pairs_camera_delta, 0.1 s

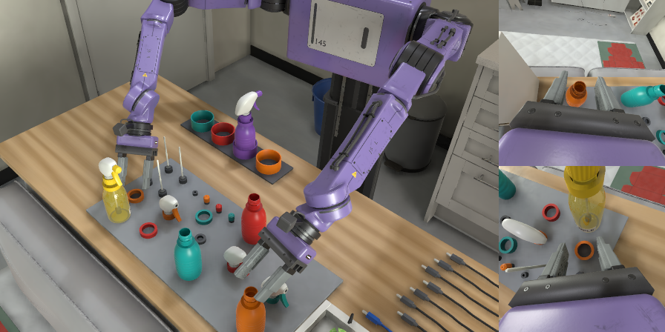R -294 43 1277, -10 99 4, -99 -11 11, 55. L 5 216 923, -66 75 2, -59 -54 60, 52. Base. Camera 945, 0 -74 -67

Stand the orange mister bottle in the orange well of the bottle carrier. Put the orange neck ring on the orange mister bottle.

R: position x=-1 y=+20 z=+17 | L: position x=+0 y=+21 z=+17 | base forward=+0 left=+0 turn_left=+0.0
